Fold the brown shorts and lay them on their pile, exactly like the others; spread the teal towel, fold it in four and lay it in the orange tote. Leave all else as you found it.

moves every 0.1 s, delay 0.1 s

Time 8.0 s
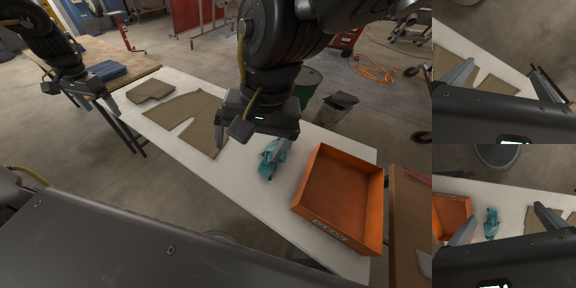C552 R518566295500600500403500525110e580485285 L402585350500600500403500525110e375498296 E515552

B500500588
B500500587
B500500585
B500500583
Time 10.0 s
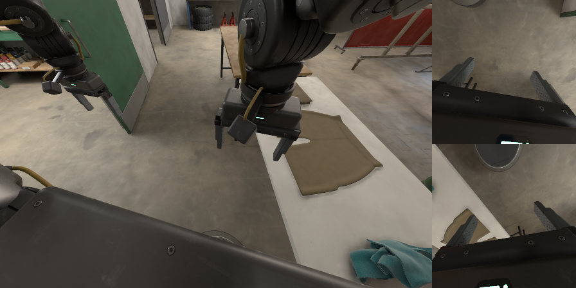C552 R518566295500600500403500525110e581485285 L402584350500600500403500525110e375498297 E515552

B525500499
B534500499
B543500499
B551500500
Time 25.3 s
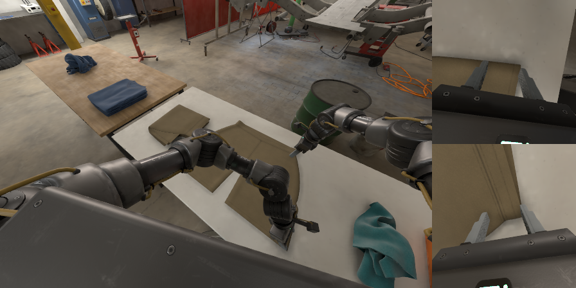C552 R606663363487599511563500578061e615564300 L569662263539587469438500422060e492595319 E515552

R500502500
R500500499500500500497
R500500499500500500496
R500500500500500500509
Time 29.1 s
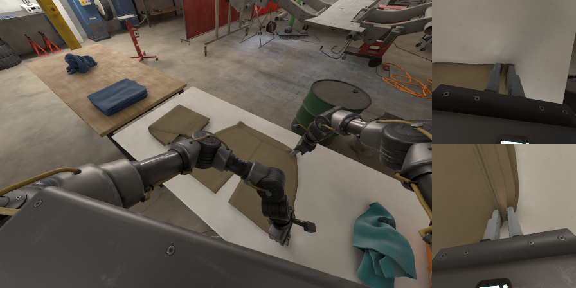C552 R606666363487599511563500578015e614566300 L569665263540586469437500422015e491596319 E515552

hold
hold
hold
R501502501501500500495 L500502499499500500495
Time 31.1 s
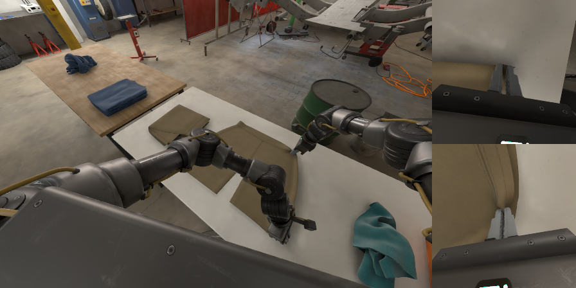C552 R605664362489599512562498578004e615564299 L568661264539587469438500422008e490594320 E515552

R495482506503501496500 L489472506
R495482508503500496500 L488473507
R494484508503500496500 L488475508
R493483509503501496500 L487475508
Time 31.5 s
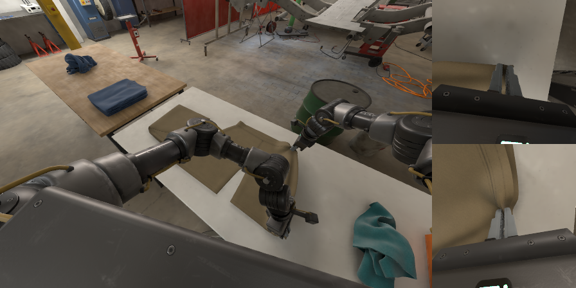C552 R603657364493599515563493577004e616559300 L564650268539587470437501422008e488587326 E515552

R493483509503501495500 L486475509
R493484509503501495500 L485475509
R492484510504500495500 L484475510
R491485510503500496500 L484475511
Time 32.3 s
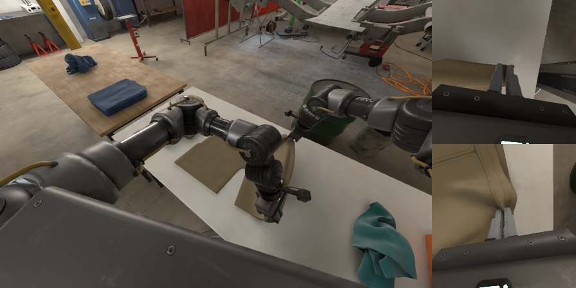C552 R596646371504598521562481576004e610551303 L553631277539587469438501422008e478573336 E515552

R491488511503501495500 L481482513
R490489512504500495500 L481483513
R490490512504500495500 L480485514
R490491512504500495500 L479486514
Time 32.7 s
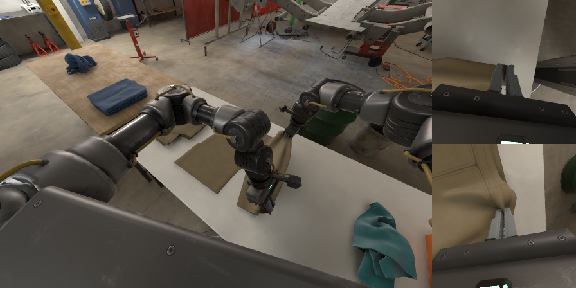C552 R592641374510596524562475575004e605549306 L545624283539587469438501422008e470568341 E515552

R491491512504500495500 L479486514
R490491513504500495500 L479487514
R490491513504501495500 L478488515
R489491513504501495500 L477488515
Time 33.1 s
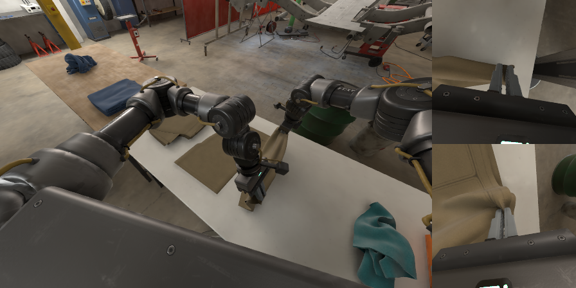C552 R588638379516595528560468574004e599547308 L537619289539587469438501422008e461564344 E515552

R489492513504500495500 L477488516e471485506
R489492514505500494500 L476490516e469478506
R489493514505500494500 L476491517e468480505
R488494514505500495500 L475491517
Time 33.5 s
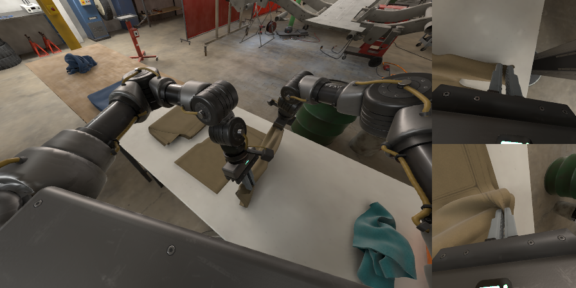C552 R583635383522592532558462572004e592547310 L529614296539587470438501422008e449558346 E515552

R489494514504500495500 L475492517
R491496512503500495500 L478495514
R494497510503500496500 L484497510
R498498506 L491498505
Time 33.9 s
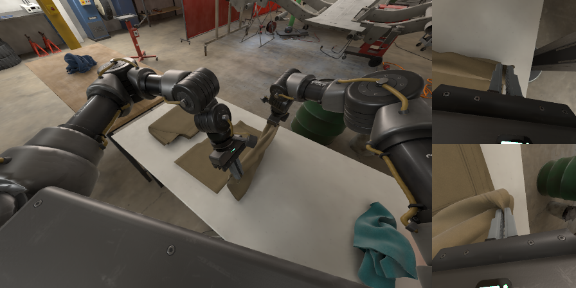C552 R578632388527589535555455570004e583547312 L520611303539587469438501422008e436554347 E515552

hold
L499499498
hold
hold
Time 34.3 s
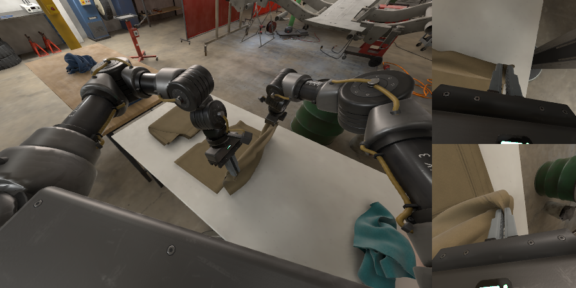C552 R576632389528589536555454570004e581547313 L518611305539587469438501422008e433554347 E515552

hold
hold
hold
hold
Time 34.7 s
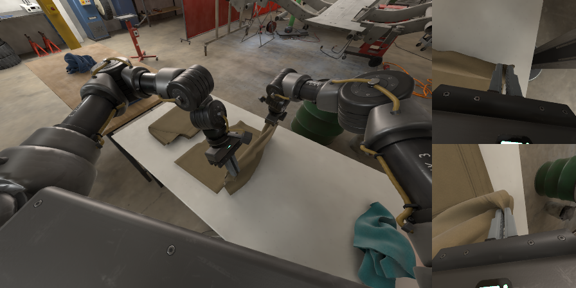C552 R576632389528589536555454570004e581547313 L518611305539587469438501422008e433553347 E515552

hold
hold
hold
hold
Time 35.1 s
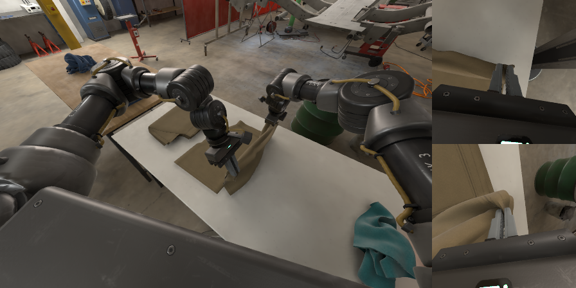C552 R576632389528589536555454570004e581547313 L518611305539587469438501422008e433553347 E515552

hold
hold
R504499501 L499499497499501501500 B500500501
R505499500501501499500 L500499496 B501500503
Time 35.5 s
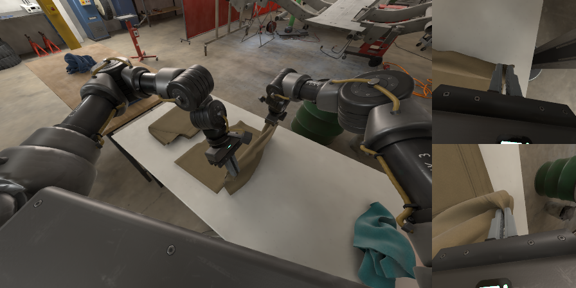C552 R576632389528589536555454570004e581547313 L518611305539587469438501422008e433553347 E515552

R506499498 L500500495 B502500506
R506500497 L500500494 B503500508
R507500496502501499500 L500500494499501501500 B504500511
R509499494501502499500 L501499493499502501500 B505500513
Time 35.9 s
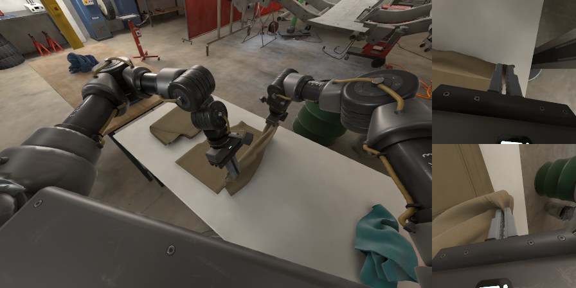C552 R577632388529589536555454569004e583547313 L518611304539587469437500422008e434553347 E515552

R511499492501502499500 L502499491499503500500 B505500515
R514500489501502499500 L504500490499503500500 B506500516
R517500487501503500500 L505500488499503501500 B507500518
R519499485501503500500 L506500488499503501500 B507500520
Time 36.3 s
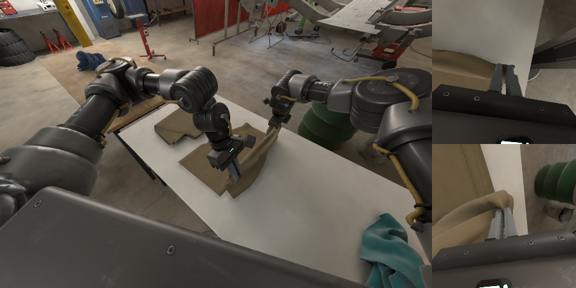C552 R580632384530589536557453568004e587545312 L519611302538587468435500424008e436554347 E515552

R520499484501503499500 L506499488499504501500 B507500522
R521499482501504499500 L506499486499505500500 B508500523
R522499480501505499500 L507499486500505500500 B509500523
R524500478501505499500 L508500485500505501500 B509500524
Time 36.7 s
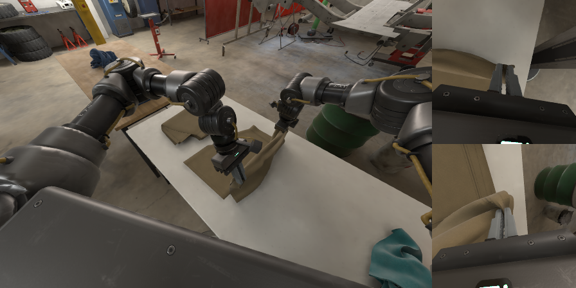C552 R587632377531589534560454565004e597543309 L522611297536587466432500427008e442553347 E515552

R526500478501504499500 L509500485499505501500 B509500525
R526500476501504499500e525493488 L509499484499505501500 B509500525
R526499475501505499500 L509499484499505501500 B509500525
R525499475501505499500 L508500484499505501500 B508500524
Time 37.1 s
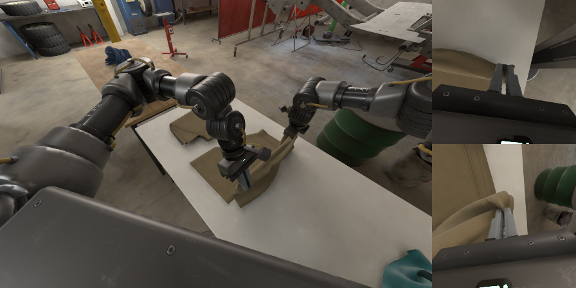C552 R595632369533588533563453562004e606541306 L526611293535587464428500431008e448553347 E515552

R525500475500505499500 L508500483499505500500 B508500524
R524500475500505499500 L508500484499505500500 B508500523
R523500475501505499500 L507499485500505501500 B508500522
R523500475501505499500 L507500485500505501500 B508500521
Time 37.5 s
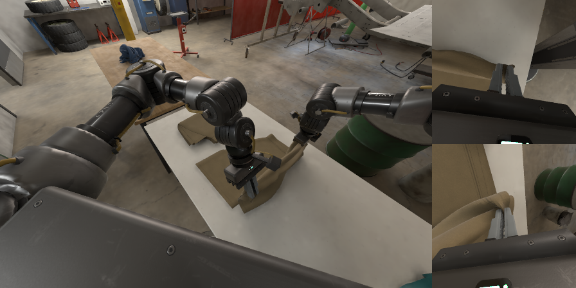C552 R604633358535589530567454558004e616540300 L530611287532587462424500435008e456554346 E515552

R522499476501505499500 L507499486500505501500 B508500520
R521499477501504499500 L506500486499505501500 B507500519
R519499479500504499500 L505500487499505501500 B506500517
R517500481500504499500 L504500488499504501500 B505500514
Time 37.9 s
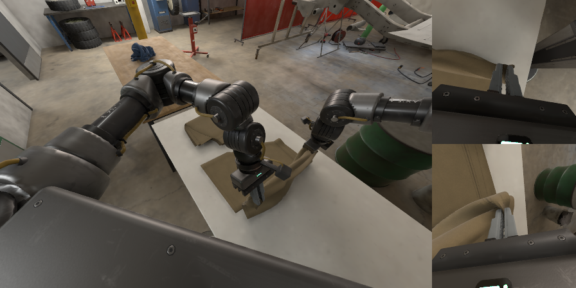C552 R612633347537588528571453552004e624540293 L534611282529587460419500441008e463554344 E515552

R516499482501504499500 L504499489499504500500 B504500512
R515500483501503499500 L503499490500504500500 B503500510
R513500486501502499500 L503499491500503501500 B503500508
R512500489500502499500 L502500493500503501500 B502500505
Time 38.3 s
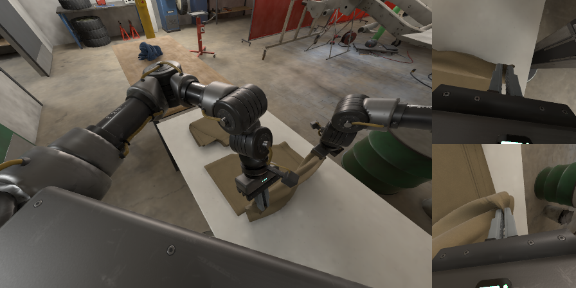C552 R618633340538589526574454549004e630539288 L536611278528587459416501445008e468554343 E515552

R510500492500502499500 L501500495 B501500503
R509499494501502499500 L500500496499502501500
R507499496 L500499496
R506499497501501498500 L500499496
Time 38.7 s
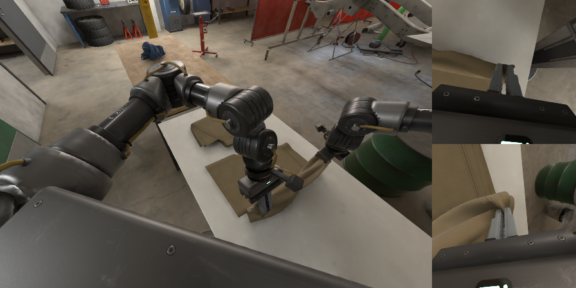C552 R621633336539589525575454547004e633539285 L537611277527587458415501447008e470553342 E515552

hold
hold
hold
R500500500500500500500 L500500500500500500500
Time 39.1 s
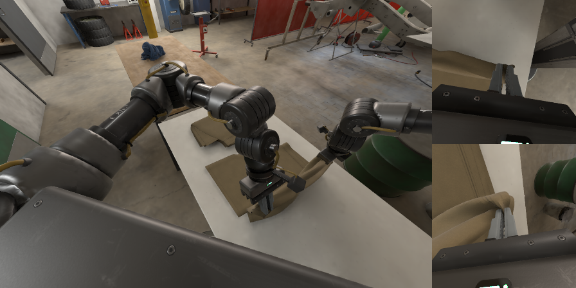C552 R622633335540588524575453546004e633539285 L538611276526587458415500448008e471553342 E515552

hold
hold
hold
hold
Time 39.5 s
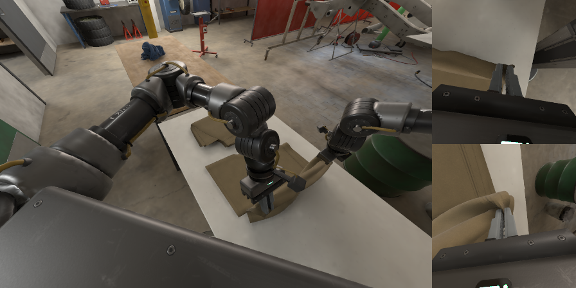C552 R622633335539589524576454547004e633539285 L539611276527587458415501447008e471553342 E515552

R501499501
hold
hold
hold
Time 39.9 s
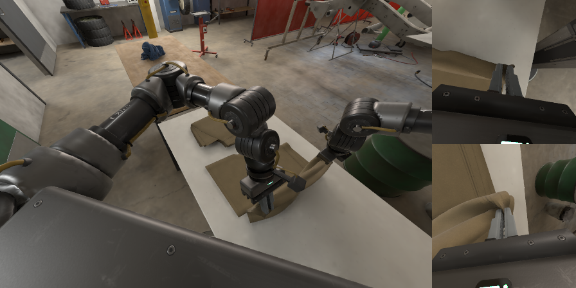C552 R622633335539589524576454547004e633539285 L539611276527587458415501447008e471553342 E515552

hold
hold
hold
hold
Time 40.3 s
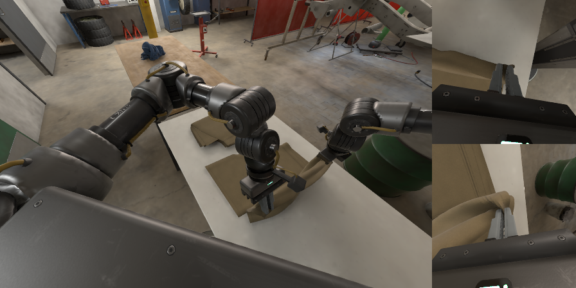C552 R622633335539589524576454547004e633539285 L539611276527587458415501447008e471553342 E515552

R499500504500500498500 L495500504499501500500
R497501507500500497500 L492501510498501500500
R494502512500500496500 L487502517497501499500
R492502515499501495500e479499519 L484503523496501498500
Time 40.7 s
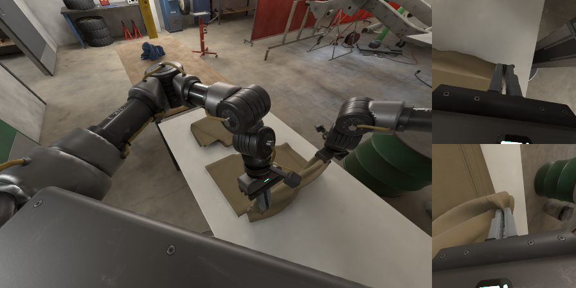C552 R621633336540588524575453547004e631539287 L537612278527586458415501448008e468554343 E515552

R491503516499501495500e472494523 L483504525495501498500
R492503516499501494500 L483506525495501498500
R493503516499500494500 L484507524496501498500
R493504515499500495500 L485507524496501498500
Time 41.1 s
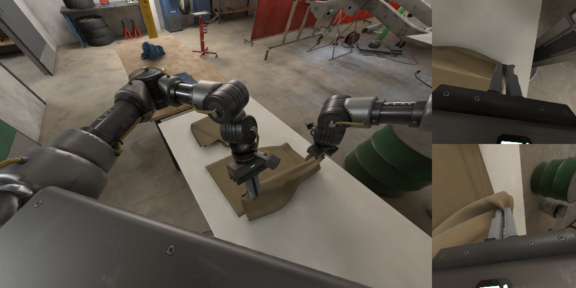C552 R617635342546586521572449547004e622538295 L531614289530583452414501449008e456558345 E515552

R494505515499500495500 L486508523496501499500
R494506514499501495500 L485509523495501499500
R494506514499501494500 L485509523496501498500
R494506514499500494500 L484510523496501498500
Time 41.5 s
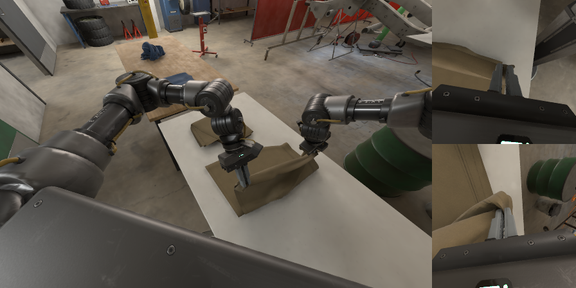C552 R614637348551584519570446548004e613541301 L526617298531579447414500449008e444562346 E515552

R495506513499500495500 L485510522496501498500
R495506513499500496500 L486511522495501499500
R496508512498500497500 L486512522496500499500
R496509512498500498500 L486514521496500499500
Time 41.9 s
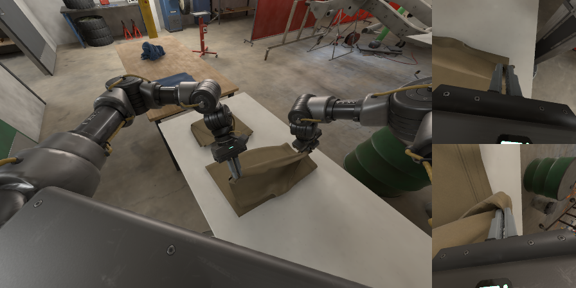C552 R611639353556581517567444549004e604545306 L520621308533575443413500450008e436565346 E515552

R496510512497500498500 L485516521496500498500
R495511512497499497500 L485517521496501498500
R496511511498499497500 L485518521496500498500
R496512510498500497500 L486519520496500499500
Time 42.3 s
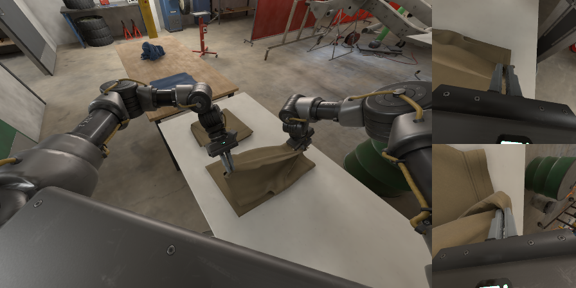C552 R608644357557581513566445551004e596550309 L515628316536571439413501450008e430567345 E515552

R497511510498500497500 L486519519496500499500
R498511510497500497500 L486519518496501499500
R499511510497499497500 L486520518496500498500
R498511509498499497500 L487521516496500499500
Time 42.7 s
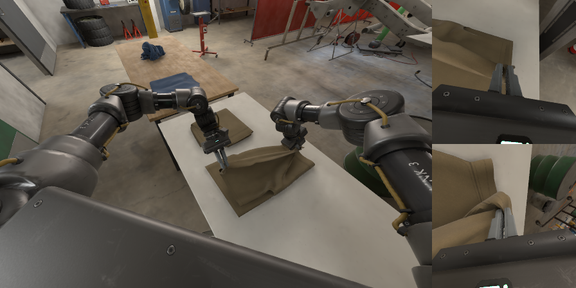C552 R606648361559580510565446553004e588556311 L510635324538567436413501450008e428570345 E515552

R498511509498499497500 L487522515496500499500
R499511509498500497500 L488523514497501499500e509502501
R500510509498500498500 L489524514497501499500e511499501
R500510509498499497500 L489524514497500500500e513498502
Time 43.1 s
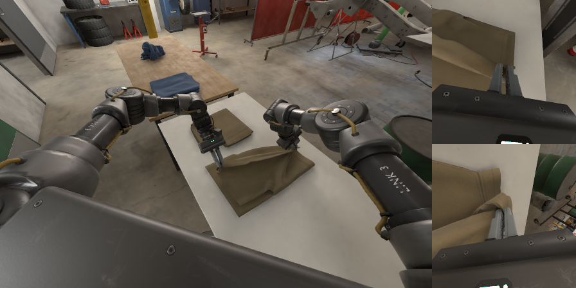C552 R604653364561579507564446555004e579564312 L507644330540562432413501450008e430573344 E515552

R500510508498499497500 L489525513496500500500e516500501
R500510507498499497500 L489526511497500500500e516502501
R502508504 L490523509498501499500e514503500
R502505504 L491517506498501500500e511502499
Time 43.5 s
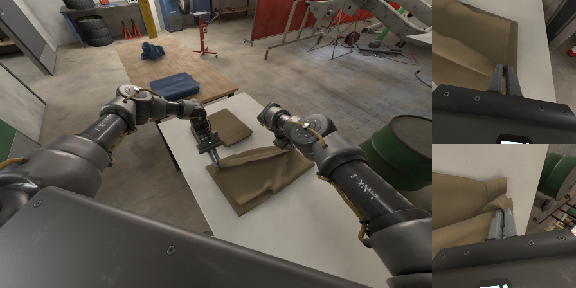C552 R602657367562578504563447557004e567574311 L503653335541558430413501450009e436573345 E515552

R503501504500499498500 L494509503e507499500
L496504501e503499499
hold
hold
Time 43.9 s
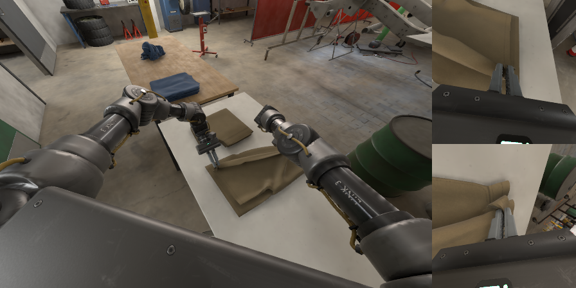C552 R602658368563578504562447558004e560580310 L502657337541557429413501450009e439573345 E515552

R505499501
hold
hold
hold
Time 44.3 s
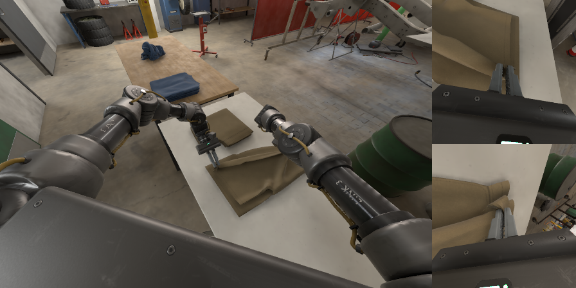C552 R602658368563578504562447558004e561580310 L502657337541557429413501450009e439573344 E515552

R505499501501500498511
hold
hold
hold
R503500500500499499514
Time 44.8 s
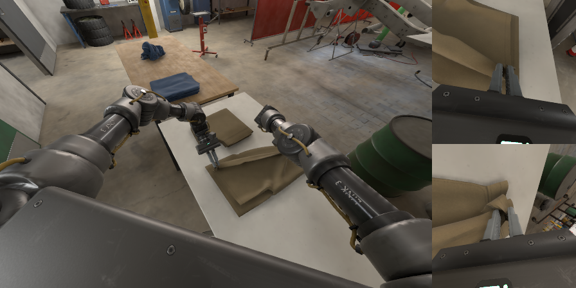C552 R602658368563577504562446557016e561580310 L502657337541557429413501450008e439573344 E515552

hold
R501500501500500500500
L500500500500500500500
R499500500500500500515
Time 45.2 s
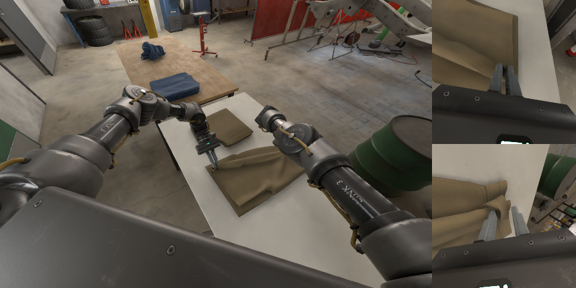C552 R603658368564577504561446558030e561580310 L502657337541557429413500451008e439573345 E515552

R500499500
hold
hold
hold
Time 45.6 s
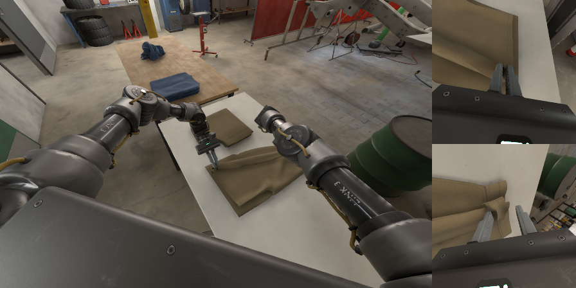C552 R603658368564577504561446558045e560581309 L502657337541557429413500450008e439573344 E515552

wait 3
R496494499
R491486498e512481506
R487475496500500501500
R485469493499500502500
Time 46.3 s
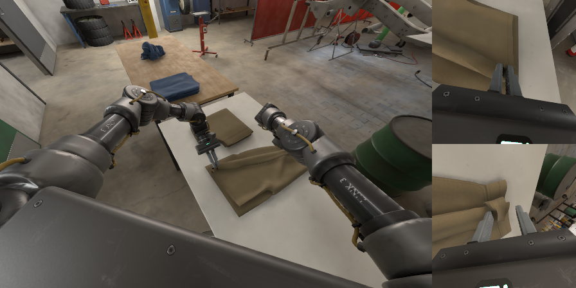C552 R601656368564577505561446558045e563577311 L502657337541557429413500450008e439573344 E515552

R485465491501501504500e532453507
R486467487502502507500e533450504
R490468482502502509500e539449500
R493469478502502510500e539450495 Le500500500
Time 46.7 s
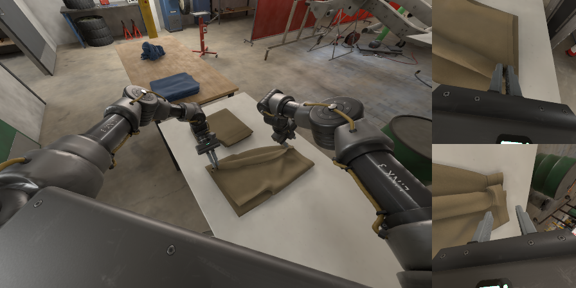C552 R596645365561579505563448557045e575559313 L502657337541557429413500450008e439574344 E515552

R497469473502503510500e539449490 L500499499
R500470470502503509500e538451486
R502477472501502508500e530459486
R503484478501502506500e521469488
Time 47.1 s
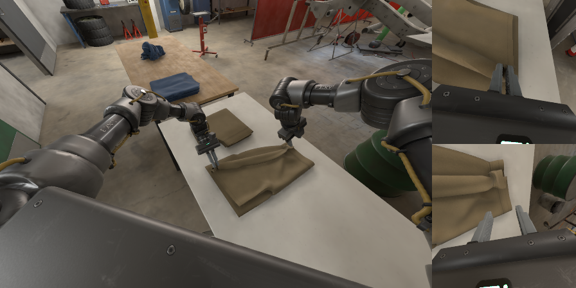C552 R593630355549587508572455553045e591539310 L502657336541557429413500450008e438573344 E515552

R503492487e512482492
R501497494e504493497
hold
hold
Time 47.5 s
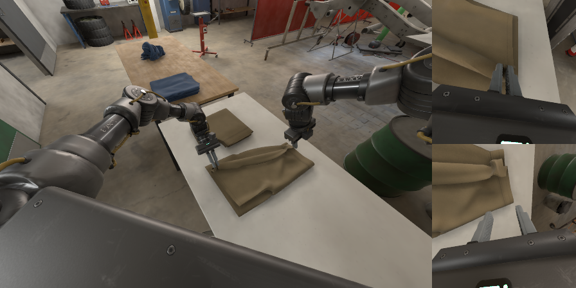C552 R594626350545589508575458551045e596531307 L502657337541557429413500450008e439574345 E515552

hold
hold
L500496495
L499492489499500500500e487493501
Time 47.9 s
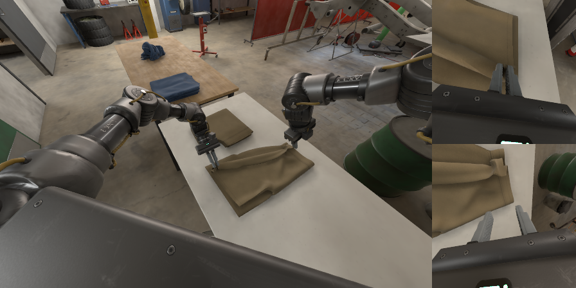C552 R594626349545589508575458551045e596531307 L502657336541557429413500450008e439574345 E515552

R500500500 L498489483498500499500e482493501
L497489481497500499500
L498491483497500499500
L499495488498500499500
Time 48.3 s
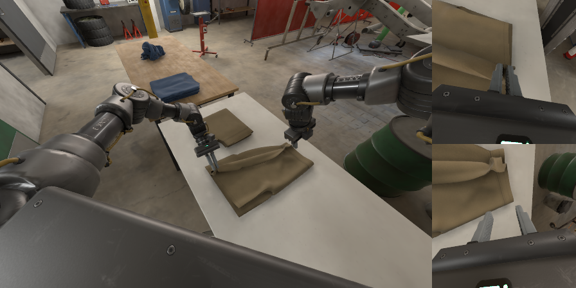C552 R594626350545589507575458551045e596531307 L501653330541555427413500450008e433571345 E515552

L500500494498500499500
L499505500
L499511505
L499516507
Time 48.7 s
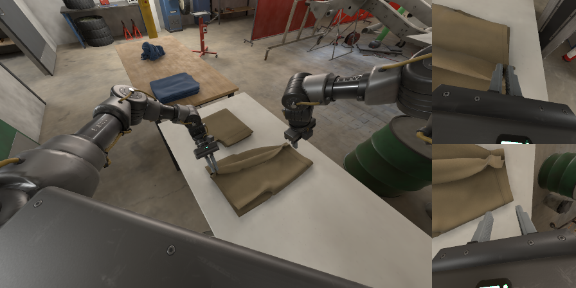C552 R594626349545589507575458551045e596531307 L501653328542553426413500450008e431573344 E515552

L499517508e514505500
L499514508e512503500
L500508505
L499504502
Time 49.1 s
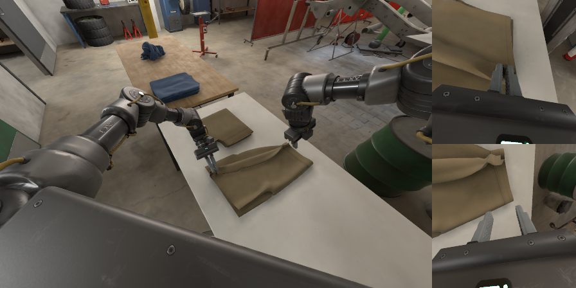C552 R594626349545589507575458551045e596531307 L500659331542553426413500450008e436575344 E515552

hold
hold
hold
L501500500500500500509
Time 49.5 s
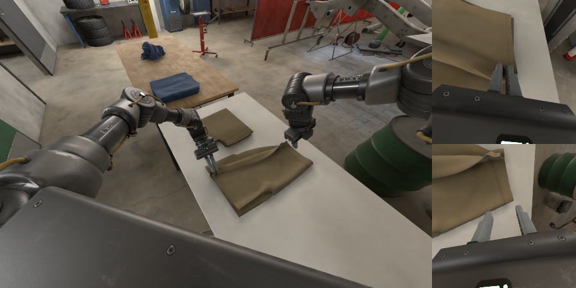C552 R594626350545589508575458551045e596531307 L500660332542553426413500450008e436575344 E515552

hold
hold
hold
L500500500500500500516
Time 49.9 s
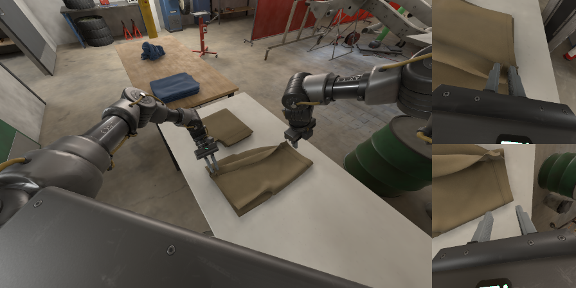C552 R594626349545589507575458551045e596531307 L500660332542553426413500450017e436575344 E515552

hold
hold
hold
L500499499500500500517
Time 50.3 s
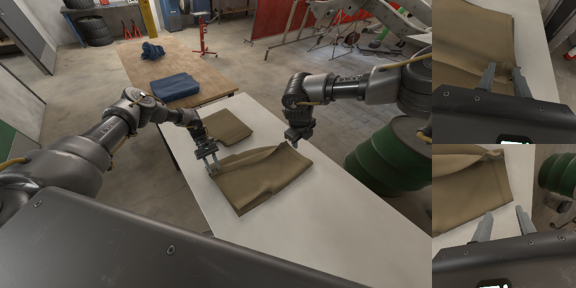C552 R594626349545589507575458551045e596531307 L500660332542553426413500450033e436575344 E515552

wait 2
L499500500
hold
L500500500
hold
